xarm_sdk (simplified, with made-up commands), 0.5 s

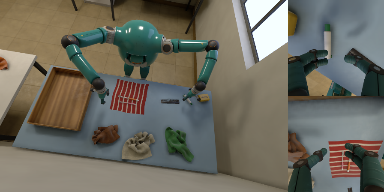R 529 -181 152, -1 0 -100, -100 -1 1, 45, tips 0 -32 145, 12 30 146, -12 30 146. L 379 499 62, 0 -1 -100, 65 -76 1, 36, tips 0 27 129, 12 -26 131, -12 -26 130. Base. Camera 864 63 1117, -38 5 -92, -12 99 10
right.set_servo_cartesian([528.5, -180.9, 151.8, 179.6, 0.1, -89.6])
right.set_gripper_position(302)
right.move_thumb(0.0, -31.7, 145.3)
right.move_index(11.5, 30.2, 146.4)
right.move_middle(-11.5, 30.2, 146.4)
left.set_servo_cartesian([379.2, 499.5, 61.8, 179.2, 0.3, 40.9])
left.set_gripper_position(244)
left.move_thumb(0.0, 27.5, 129.3)
left.move_index(11.5, -25.7, 130.9)
left.move_middle(-11.5, -25.9, 130.5)
base.move(0.0, 0.0, 0.0)

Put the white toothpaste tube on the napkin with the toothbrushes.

right.set_servo_cartesian([528.7, -180.8, 151.7, 179.6, 0.0, -89.6])
right.set_gripper_position(301)
right.move_thumb(0.0, -31.7, 145.4)
right.move_index(11.5, 30.6, 146.4)
right.move_middle(-11.5, 30.6, 146.4)
left.set_servo_cartesian([372.0, 530.1, 43.5, 179.1, 0.0, 39.7])
left.set_gripper_position(240)
left.move_thumb(0.0, 27.4, 129.4)
left.move_index(11.5, -25.8, 130.8)
left.move_middle(-11.5, -26.0, 130.4)
